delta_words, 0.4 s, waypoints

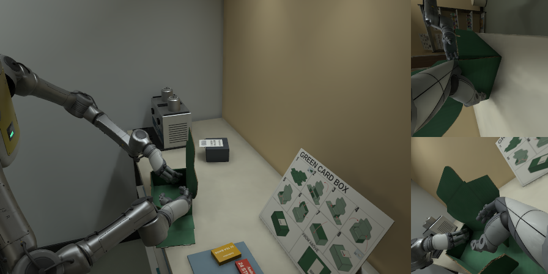R -125 728 1043, -30 18 94, 95 -2 31, 53, tips 13 17 134, 25 85 135, 7 86 136, -12 86 132. L -130 799 1256, 78 62 11, -14 -1 99, 5, tips 17 -42 134, 24 -63 134, 6 -63 134, -12 -63 131. Base. Camera 1651, 0 43 90, 100 1 0

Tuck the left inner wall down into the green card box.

R left 7 down 12 near 18 tipnear 7 ccw 8 tipright 5 open 1t500500500i500499500m500501500r497501500 L right 1 down 16 near 5 tipright 3 close 5t502483494i500502499m500504498r500505498 B500500500
